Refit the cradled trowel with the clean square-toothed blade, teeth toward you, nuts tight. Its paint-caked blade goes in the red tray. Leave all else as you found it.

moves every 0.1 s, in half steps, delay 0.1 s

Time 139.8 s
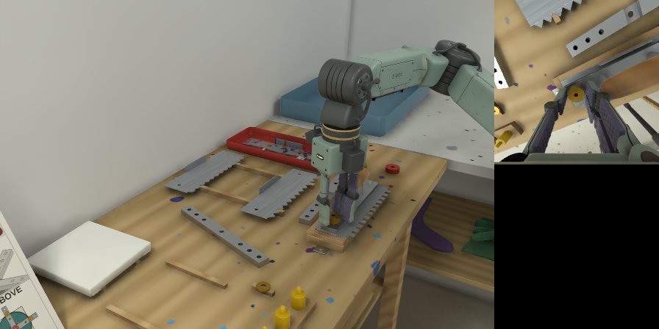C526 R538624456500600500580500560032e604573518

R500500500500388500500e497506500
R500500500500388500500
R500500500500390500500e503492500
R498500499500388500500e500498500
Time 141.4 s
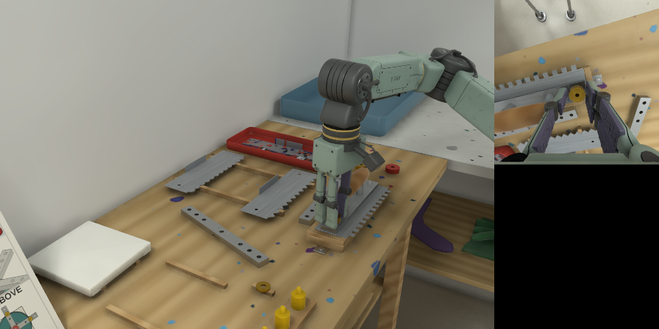C526 R538624456500600500434500425032e602577518

R500500500500388500500e500502500
R500500500500388500500e503496500
R500500500500390500500
R500500500500400500500
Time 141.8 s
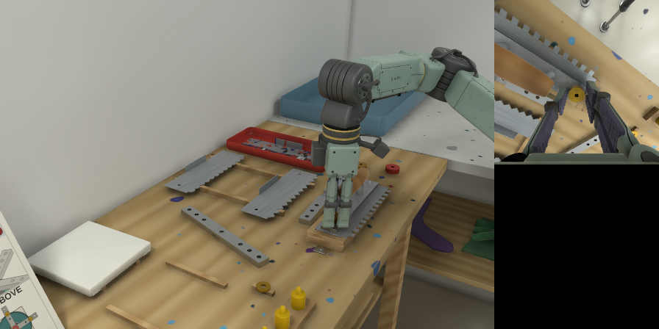C526 R537624456500600500511500401032e602577518

R500502500500434500500
hold
hold
R500500500500500500500
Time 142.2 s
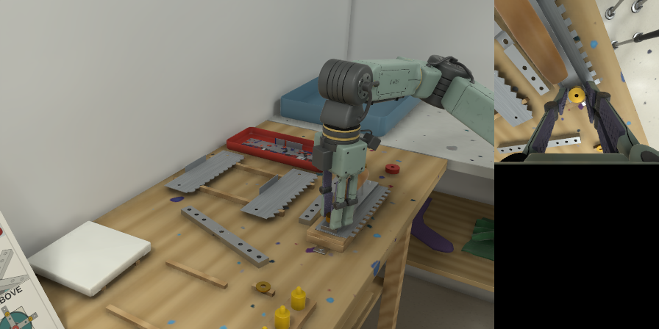C526 R538624456500600500548500412032e601581518

hold
hold
R500500500500522500468
R500500500500548500500e507476498
R500500500500578500500
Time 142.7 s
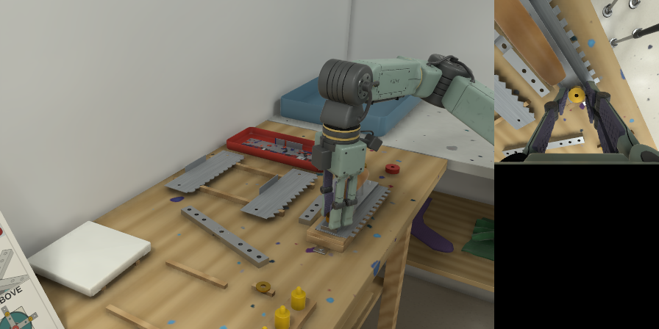C526 R537625456500600500538500408030e601581518

R500498500500598500500
R500498500500608500500
R500498500500610500500
R500498500500612500500
